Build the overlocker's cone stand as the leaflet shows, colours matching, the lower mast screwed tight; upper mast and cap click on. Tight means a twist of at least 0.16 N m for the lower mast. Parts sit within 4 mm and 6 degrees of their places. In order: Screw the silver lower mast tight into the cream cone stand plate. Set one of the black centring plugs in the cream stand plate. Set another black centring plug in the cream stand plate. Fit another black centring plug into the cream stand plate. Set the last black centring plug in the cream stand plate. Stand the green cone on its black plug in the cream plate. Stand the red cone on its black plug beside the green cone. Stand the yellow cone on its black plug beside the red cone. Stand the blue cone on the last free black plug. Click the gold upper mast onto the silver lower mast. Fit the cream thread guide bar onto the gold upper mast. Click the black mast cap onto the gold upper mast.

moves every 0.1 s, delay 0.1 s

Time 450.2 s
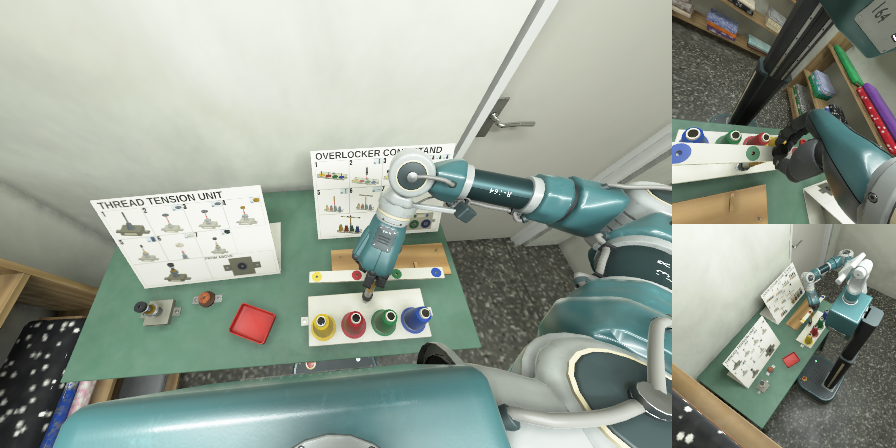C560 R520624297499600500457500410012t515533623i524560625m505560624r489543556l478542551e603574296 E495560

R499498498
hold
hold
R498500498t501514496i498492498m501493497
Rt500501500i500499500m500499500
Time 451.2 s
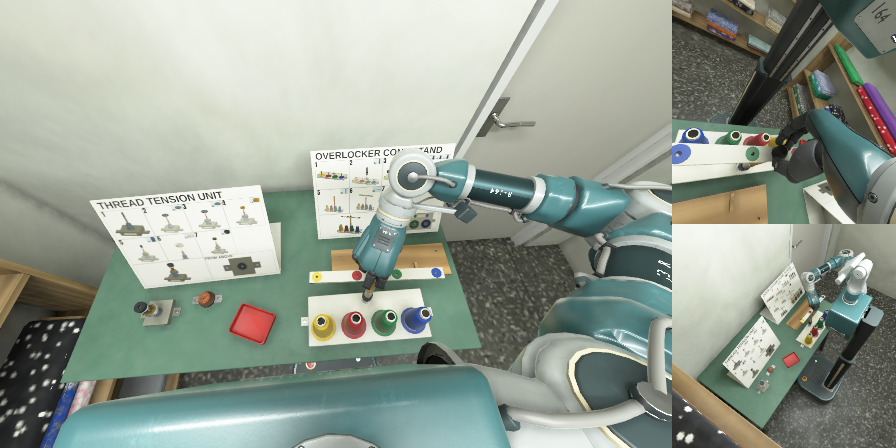C560 R520624297500600500457500410019t515529624i524563625m505563625r489543556l478542551e603573295 E495560

Rt500489500i500511500m501511500r500498506
Rt500491500m501509500r500499505l501498506
Rt500496500i500505500
Rr500500502l500500503
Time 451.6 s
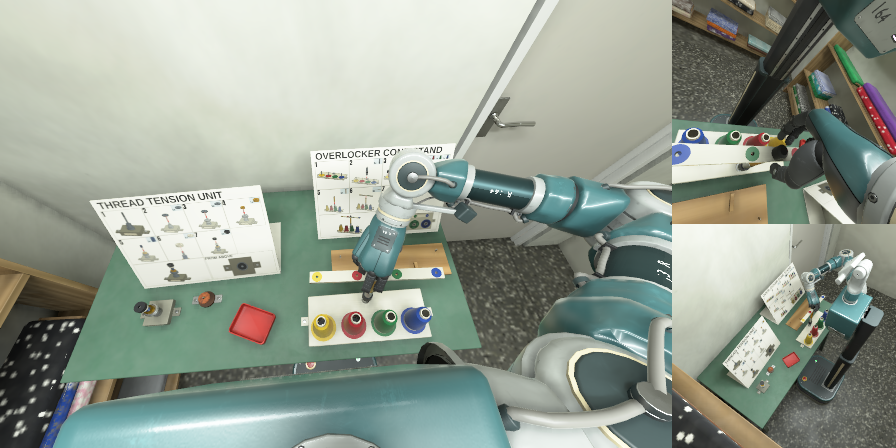C560 R520624297500600500457500410039t515519624i524574625m506574625r490541562l478539556e603574295 E495560

Rr500500502l500500502
hold
Rr500500502l501500502
hold
Rr500500502l501500501
R499498499r500499501
R499488499
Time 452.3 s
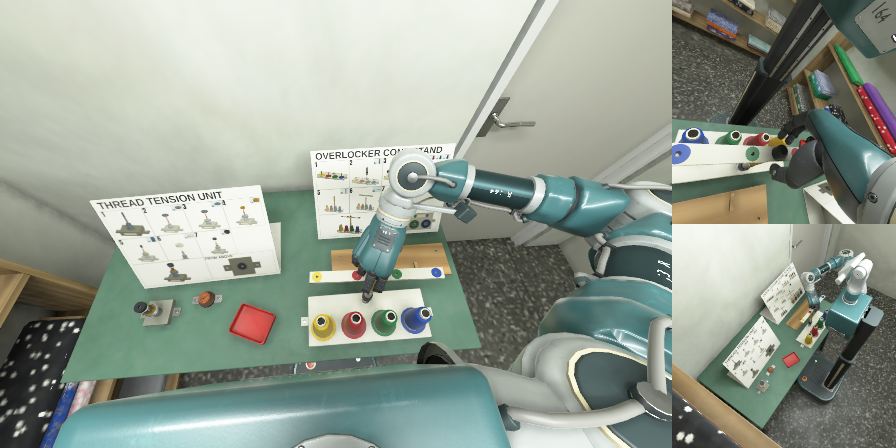C560 R520623297500600500457500410040t515519624i524574625m506574625r490541565l479539559e603573296 E495560

R501477499t500497500i500503500m500504500r500499501
R510469497t500491500i500509500m500509500
R522467495t500486500i500514500m500514500
R535473493t500488500
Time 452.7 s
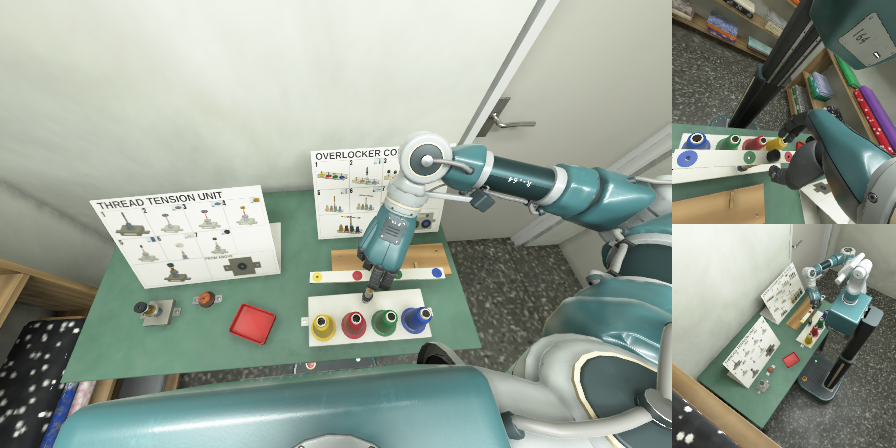C560 R525611296499600501457500410056t515512624i524583625m506583625r490540566l479539559e607567292 E495560

R545482492m500507500
R548488492
R546490493
R538492494
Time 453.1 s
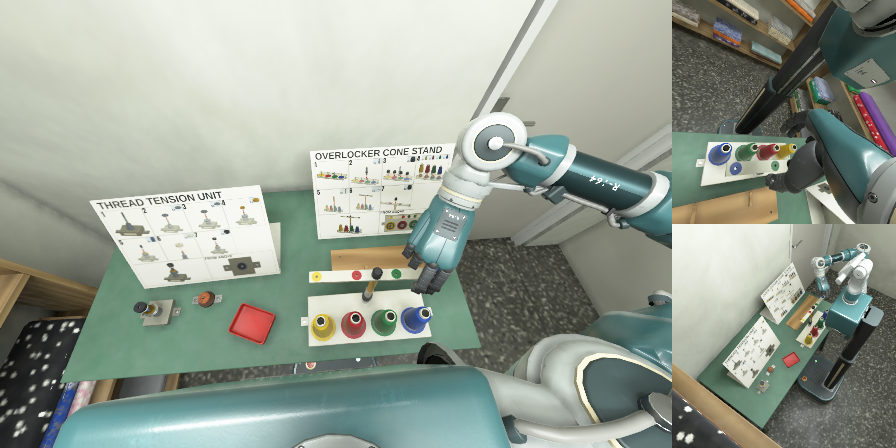C560 R544605294499600501457501410069t515505624i524589625m506589625r490540566l479539559e618559273 E495560

R527495495
R514498497
hold
hold
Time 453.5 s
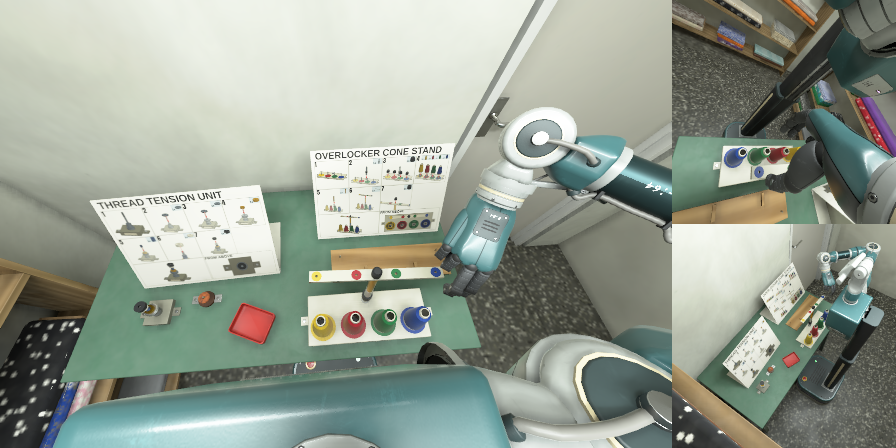C560 R552604293499600501457500410069t515504624i524589625m506589625r490540566l479539559e621556265 E495560

hold
hold
hold
hold
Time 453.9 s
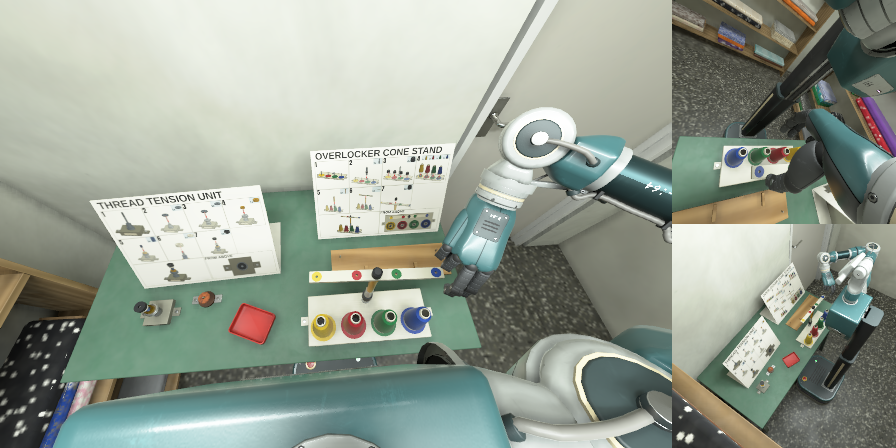C560 R552604293500600501457500410069t515504624i524589625m506589625r490540566l479539559e621556265 E495560

R499499499
hold
hold
hold
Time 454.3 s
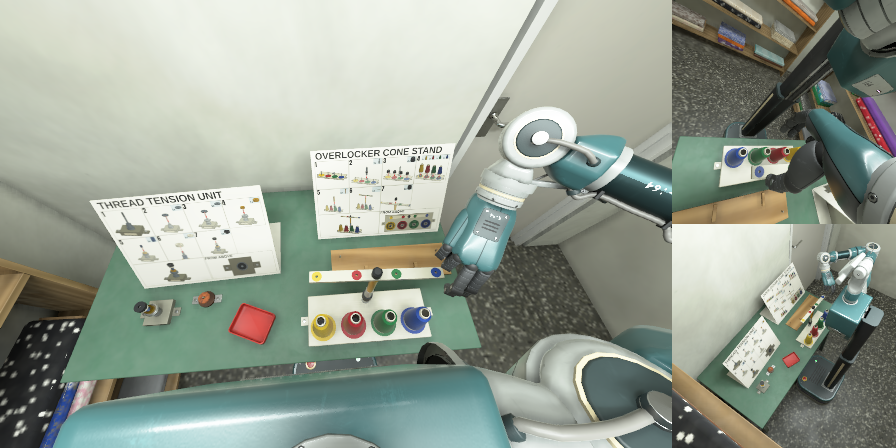C560 R552604293500600501457500410069t515504624i524589625m506589625r490540566l479539559e621556265 E495560

hold
hold
hold
hold
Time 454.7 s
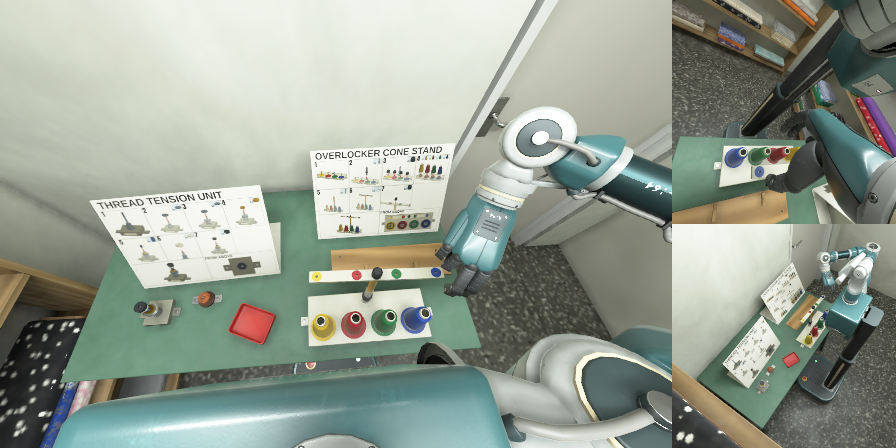C560 R552604293500600501457500410069t515504624i524589625m506589625r490540566l479539559e621556265 E495560

done
